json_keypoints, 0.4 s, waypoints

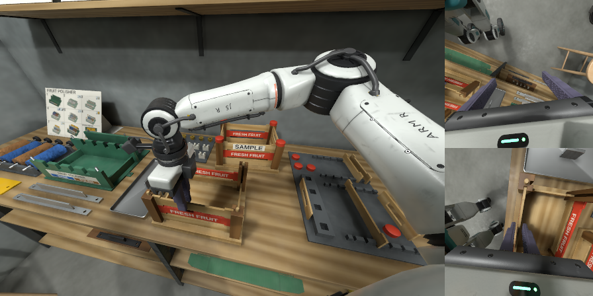R 418 -11 150, -1 1 -100, 86 -51 -1, 19. L 381 381 297, 0 0 -100, 0 100 0, 128. Base. Camera 152 -29 527, 75 -27 -60, -34 -94 0
{"right": {"points": [419.2, -11.2, 269.8, 401.4, -0.6, 150.0, 434.7, -20.6, 149.6]}, "left": {"points": [381.2, 380.5, 417.4, 381.2, 454.6, 297.4, 381.2, 306.6, 297.4]}, "base": [0.0, 0.0, 0.000]}

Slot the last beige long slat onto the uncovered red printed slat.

{"right": {"points": [416.4, -34.9, 307.6, 399.7, -24.8, 187.7, 432.9, -44.9, 187.6]}, "left": {"points": [381.0, 381.0, 417.8, 381.0, 455.1, 297.8, 381.0, 307.1, 297.8]}, "base": [0.0, -0.1, 0.000]}
